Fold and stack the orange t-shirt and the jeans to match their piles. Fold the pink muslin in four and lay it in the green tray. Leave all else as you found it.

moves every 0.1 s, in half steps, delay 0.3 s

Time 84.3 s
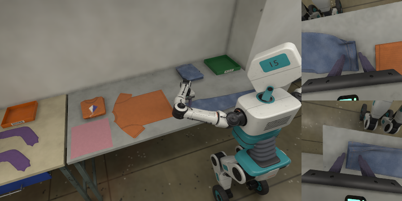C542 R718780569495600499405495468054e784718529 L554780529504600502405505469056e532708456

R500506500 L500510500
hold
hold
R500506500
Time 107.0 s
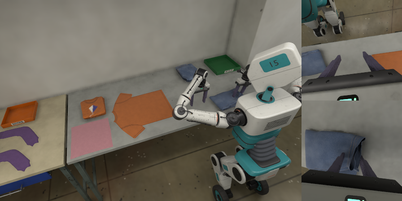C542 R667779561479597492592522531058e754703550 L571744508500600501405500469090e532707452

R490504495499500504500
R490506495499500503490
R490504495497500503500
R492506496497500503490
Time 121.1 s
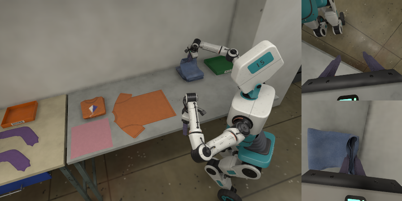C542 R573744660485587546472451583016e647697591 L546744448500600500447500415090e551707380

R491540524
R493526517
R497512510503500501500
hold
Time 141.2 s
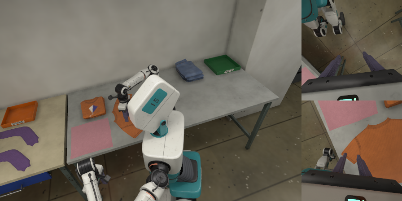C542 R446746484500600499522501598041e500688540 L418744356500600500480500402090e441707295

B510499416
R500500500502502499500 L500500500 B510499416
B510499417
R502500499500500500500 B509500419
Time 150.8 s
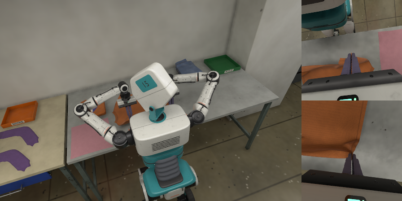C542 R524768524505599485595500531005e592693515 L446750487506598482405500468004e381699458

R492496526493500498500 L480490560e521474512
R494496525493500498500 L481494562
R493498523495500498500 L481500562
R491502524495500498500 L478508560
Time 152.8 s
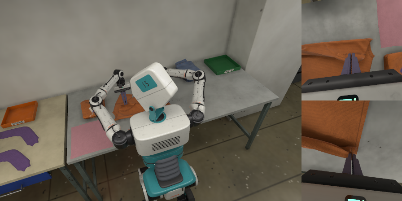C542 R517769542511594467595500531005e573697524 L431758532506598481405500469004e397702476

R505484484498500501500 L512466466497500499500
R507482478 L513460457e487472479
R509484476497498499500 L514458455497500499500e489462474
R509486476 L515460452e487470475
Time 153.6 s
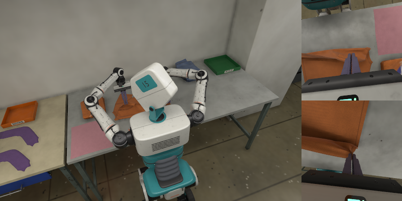C542 R520765536511593466595500532005e577695522 L435746519507598480405500469004e393695470

R510500469496500499500 L517488445497500497500e483490476
R510506469496500499500 L518502447495500498500
R510514469495500498500 L518518447
R510520469 L515532452496500499500
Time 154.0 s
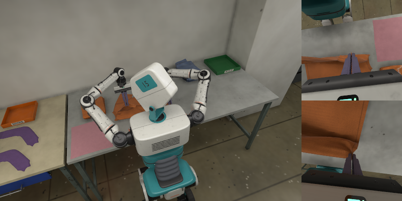C542 R522763528512593464595500532005e582693520 L440740505508597478405500468004e389688462

R508520474496500499500 L512534462495500498500
R507516483 L510528473
R504508492 L504516486
R501502497
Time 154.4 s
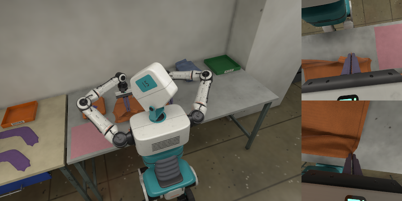C542 R524766522513592462595500532005e584694520 L443745496508597475405500469004e386689459

hold
hold
hold
hold
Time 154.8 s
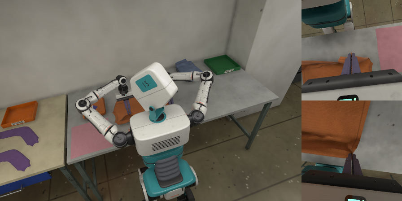C542 R525768521513591461595500532005e585695520 L444748493509596474405500468004e385691458

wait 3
L501500502
R498502507497500499500 L498506511496500499500
R494502515492500496500 L491512524493500498500
R493504522488500496500 L487518536490500497500
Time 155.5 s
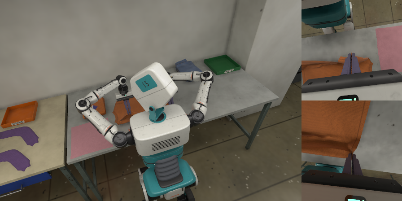C542 R524768521513591461595500532005e585695520 L444748493509596474405500469004e385691458

R492504526485500494500 L485522543490500497500
R492506526484500495500 L484528546489500498500
R491508524484500495500 L484530546489500498500
R493508523485500494500 L485532543488500496500e524522534
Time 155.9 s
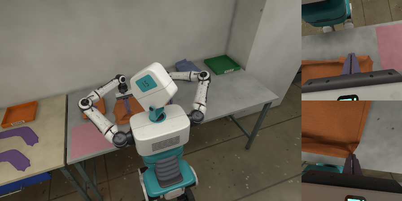C542 R523769525516587454595500532005e579698523 L441751501511594467405500469004e387694464

R493508522487500494500 L486534541490500497500e526520533
R495508521488500496500 L486536541490500497500e529524535
R494510519488500496500 L486536541490500497500
R494512519490500495500 L486536541490500497500
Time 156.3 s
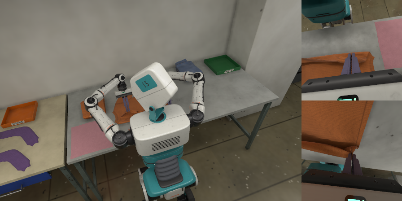C542 R522770530518581445595500532005e572701526 L438757509514590459405500469004e392698470

R492512520490500497500 L486536541491500499500
R493512522490500497500 L487536543491500499500
R495512521492500496500 L486536541493500498500
R496510514493500498500e462506500 L490530531493500498500e555522532
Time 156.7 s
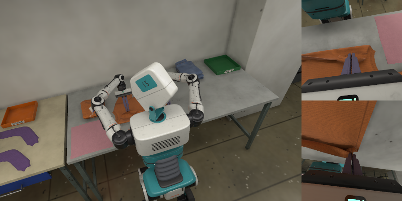C542 R520772535521575437595500531005e561707529 L435766519516586451405500468004e401707480

R497506510e468494498 L493518522e546506524
R498502505500498500500e480494498 L496506514e525498512
Re492496501
hold
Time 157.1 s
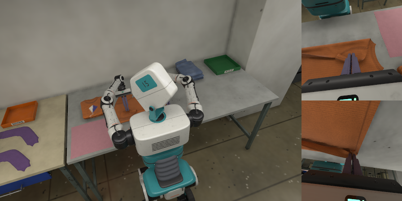C542 R519774538522571433595500531005e553710529 L433772526518583447405500469004e413712487

hold
R499498504502502499517 L499504503500500500518
R498498507504502501519 L498506505503500501520
R498498507 L499504504504500501500
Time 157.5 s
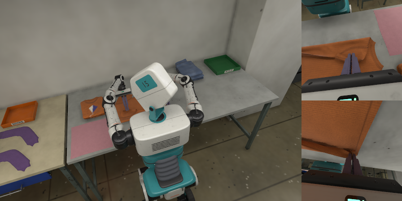C542 R519775538522571433595500532005e552709529 L433772527517583447405500469004e414712488

R499498504503500501510 L498500505504500501521
R499500503505498502500 L498500505505500502500
L499500504
R498500501503500501500 L501500502503500501500
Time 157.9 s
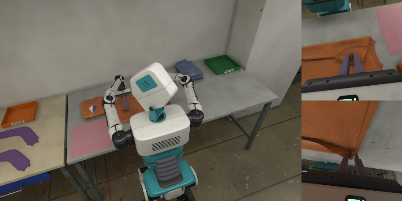C542 R518774540522572435595500531025e552708529 L432773528517584449405500469025e413711487

hold
R500500500
hold
hold
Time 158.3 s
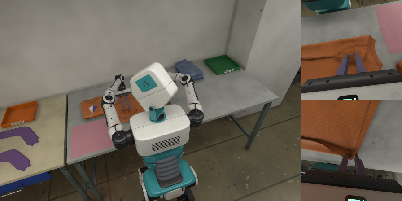C542 R518774540521574436595500532025e553707529 L432773528516586451405500469025e413711487

hold
R501500502 L499500503
R497500510504500501500 L496500512505500502500
R493502517511500502500 L491500524512500504500
R492500526516500505500 L487498536518500504500
R490498531520500508500 L485496543522500507500
R488498534522500507500 L487496543524500509500
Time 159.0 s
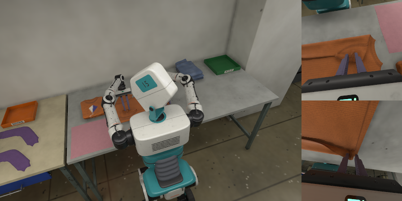C542 R518774541521575437595500532025e553707529 L432773529515587452405500469025e413711487

R490496531523500507500 L490494537526500508500
R491492529523500507500 L490492531525500506500
R492490526522500509500 L491490529523500507500e476468479
R492488526522500509500 L493486528524500509500
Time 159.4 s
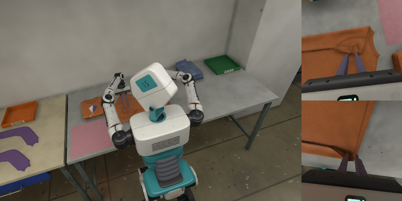C542 R515774548517585450595500532025e556702528 L429773539510594468405500469025e411706485

R491484529522500507503 L492484526524500509505
R488482534523500507500 L490482527523500507500
R488480538524500509506 L490478527521500505510
R489474542524500509500 L492472526521500505500
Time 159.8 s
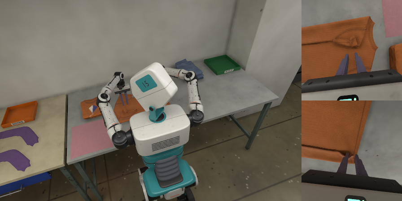C542 R514772554511593466595500532025e561697526 L427770545504599486405500469025e406700481

R488470546524500509503 L492468526521500505505
R487464553524500509500 L490464527519500506500
R489464555523500507500 L489462525519500506500
R490470544519500506500 L495468521515500506500
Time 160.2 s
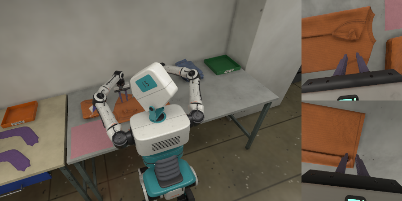C542 R511766562506598483595500532034e563692524 L425765551499600503405500469040e402695477

R491478530512500504500 L496478512510500505500
R498488518507500502500 L498488507
L499496503502500499503
hold
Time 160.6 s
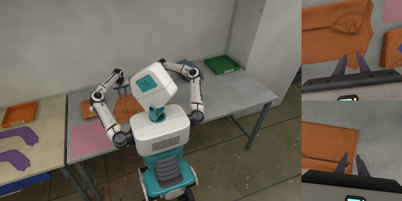C542 R509759573501600498595500532034e563690523 L423757556495599515405500469040e401692475

hold
hold
hold
hold
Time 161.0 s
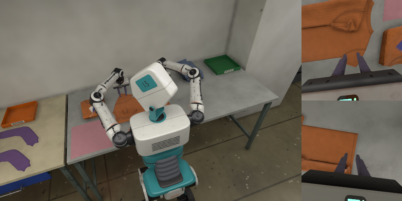C542 R508759574500600500595500532034e564689523 L423756556495598517405500469040e401692474

hold
L505500473505500502494e481480475
L515500444508500504485
L521500419512500504500
L524506405514500504475
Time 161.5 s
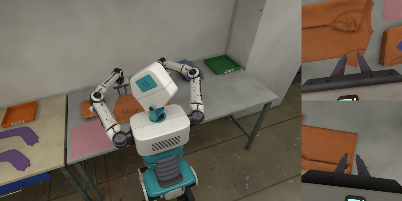C542 R509759574500600500595500532034e564690523 L424757554494598518405500469043e399690472

L526512402516500503500e454476429
L528514408516500505492
L527520412517500507500
L525530419517500507500
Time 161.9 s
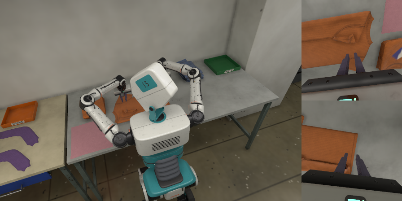C542 R508759574500600500595500532034e564690523 L428757537491596527405500469018e390686461

L519554438522500507500
L515574457522500507500e499510509
Re497494497 L509570478516500503500e504514524
L503552497509500501500
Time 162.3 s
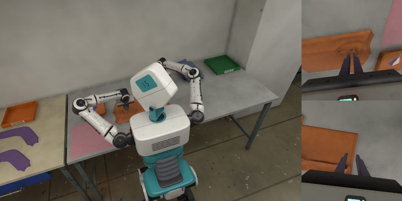C542 R509758574500600500595500532034e564690523 L433765518485589543405499468012e384683449

L501528502
hold
hold
hold
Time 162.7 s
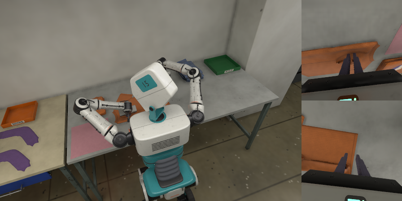C542 R508759574500600500595500532034e563689522 L435777516484585551405500469012e384686454

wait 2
L494500513
L490500527
L487502536
L486500545
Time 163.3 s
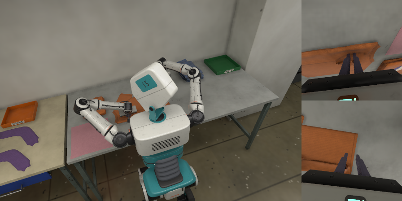C542 R509759574500600500595500532034e563689522 L435777516484585550405500469012e384686454

L485500548
L485502548e508502512
L483502550
L483500550500500500500
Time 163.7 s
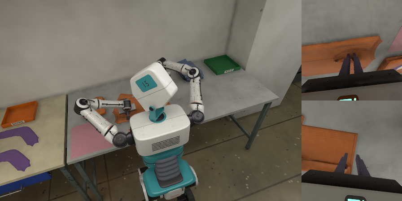C542 R509759574500600500595500532034e563689522 L432777525484585550405500468012e384688456

L485500548497500499500
L485500548
L485502549497500499500
L485502548497500499500
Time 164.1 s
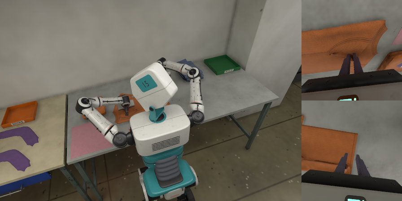C542 R509759574500600500595500532034e563689522 L428777535484585550405500468012e386689459

L484494546496500499500e515502518
L486486541496500499500e516496516
L491482530497500499500
L495486521497500499500
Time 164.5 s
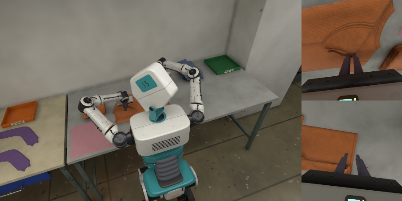C542 R508759574500600500595500532034e563689522 L425777546484587547405500468012e388691463

L498490511
R500500500
hold
hold
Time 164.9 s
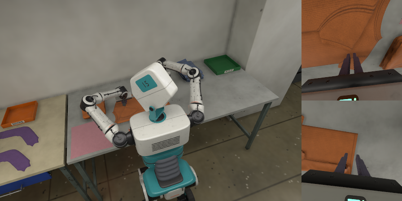C542 R508759574500600500595500532034e563689522 L423774552485588545405500468012e390691465

hold
hold
R494502519503500501500 L490492527500500500504
R488506540 L482482557500500500512
R485518556505500502500 L476482582
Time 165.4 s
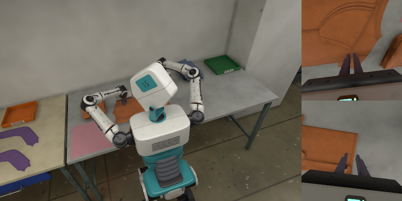C542 R508759574500600500595500532034e563689522 L423774552485588545405500468012e390691465

R485528562510500503500 L471482595500500500517e539522546
R486538558511500502500 L472486592e544526548
R487546547510500503500 L474494585e547532550
R491556535507500502500 L477514575
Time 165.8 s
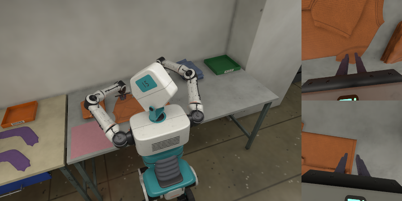C542 R506762585498600504595500532034e556694525 L418770568485589544405500468032e396695472

R496562527505500502500 L482532565
R497556516 L487546547
R498544507 L491546529503500501503
R499524503502500499500 L496528514
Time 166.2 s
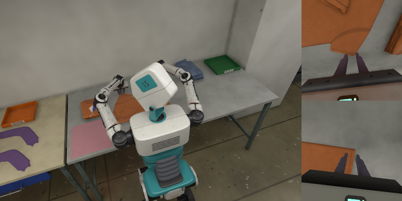C542 R504772592497600508595500532034e552700527 L413771583486589544405500468032e404701480

hold
L500500500500500500497
L500500500500500500500
hold
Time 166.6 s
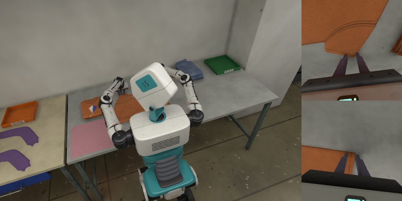C542 R503780594497599510595500532034e551705528 L412779589485588544405500468035e409710485

L500500500
hold
hold
hold
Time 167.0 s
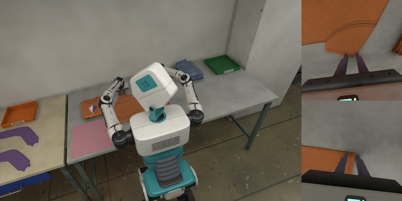C542 R503780594497599510595500532034e551705528 L412779589485588544405500468032e409710485

R500502500 L501502502500500500503
R500506500 L499504503
R500508500 L499508503
R500506500 L499508504500500500497
R498506501 L499510504
hold
R500506500 L500510500500500500496
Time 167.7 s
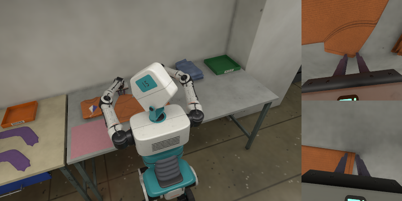C542 R503781594497599510595500532034e551705528 L411779589485588545405500468035e410711486

hold
L497510499498500501503
hold
hold
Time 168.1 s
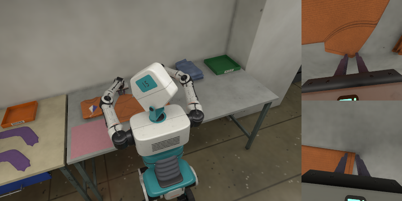C542 R503781594496599510595500532034e551705528 L412779590485588545405500468031e409711486

hold
hold
hold
hold
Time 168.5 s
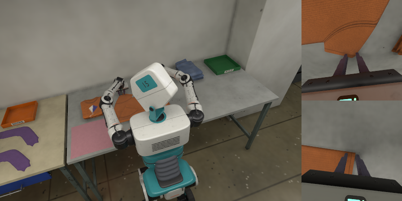C542 R503781594496599510595500532034e551705528 L411779590485588545405500468034e410711486

hold
R498508501499500498496 L500510500498500501496
R496508501
R496508499500500500491 L498510501498500501491
R496508499 L498512501
R497508499500500500496 L497512499500500500496
R496508499
R496508499499500498496 L497512499498500501495
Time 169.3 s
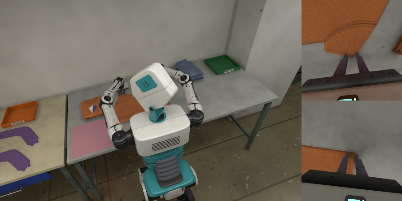C542 R503781594496599510595500532025e551705528 L411779590485588545405500468025e410711486

R493510498
R495510498499500498496 L498514501498500501495
R495510498
R496508499500500500494 L498514501497500499494
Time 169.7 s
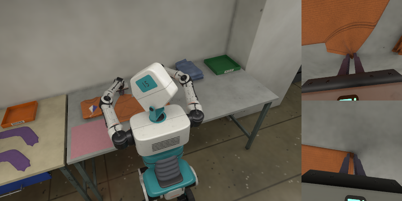C542 R502781594496599510595500532017e550706528 L412779590485588546405500469017e409711486

R491510499500500500494 L498514501497500499494
hold
R496510499
hold
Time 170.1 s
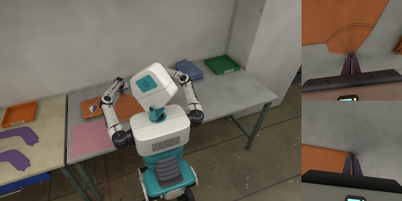C542 R501781593496599510595500531005e549705528 L412779590486588545405501469004e410711486

hold
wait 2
R497502497 L501504491
R498494494500500500500 L504490482
R501482491503500501500 L507472472
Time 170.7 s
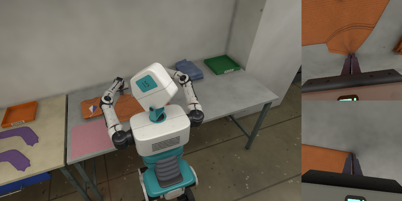C542 R500781593497599510595500531005e549705528 L412779590486588545405501469004e410711486

R503474490505500502500 L511454464
R505472490507500502500 L514452459
R504478488507500502500 L513454457
R504480488508500504500 L515456457e479456471
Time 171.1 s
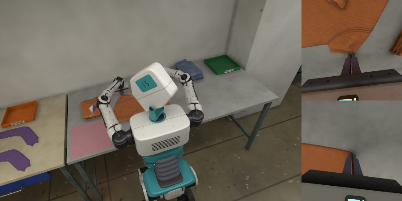C542 R500778591496599512595500531005e553702527 L413774584486588545405500469004e404705482

R506482485510500503500 L514456455
R506482485512500504500 L516460454
R503486484512500504500 L515462452
R507490483514500504500 L515466452501500502500
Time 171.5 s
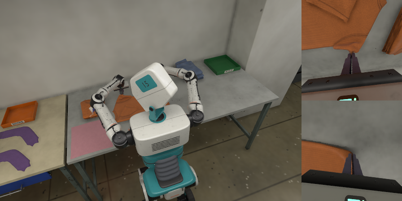C542 R502773589494598519595500531005e560696526 L416764575485588545405500469004e399696475

R507492483515500506500 L516468454503500501500
R506494481517500507500 L515472452503500501500
R506496481519500506500e549492488 L515474452505500502500e486470465
R505494479519500506500e547498488 L515480452507500502500e486472465
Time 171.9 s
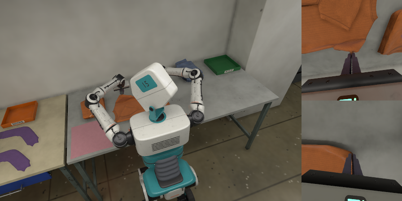C542 R503770585490595529595500531005e569691523 L420756564485587546405500469004e394689468

R506496481519500506500e543504489 L516486454507500502500e484480467
R507500483521500505500e541510490 L513500457508500504500e486488471
R505502484522500507500e537508491 L514512459512500504500e487492475
R505504484520500508500e531506491 L514524459514500504500
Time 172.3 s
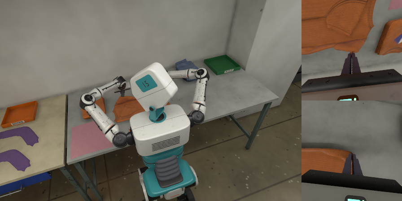C542 R504769581486589543595500531005e579690520 L423751554483584551405500469004e390684460

R505508484519500506500e528516497 L514530459514500504500
R506510485519500506500e532532500 L514536461512500504500
R506510485521500505500 L514538461512500504500
R506510485521500505500 L514538459512500504500
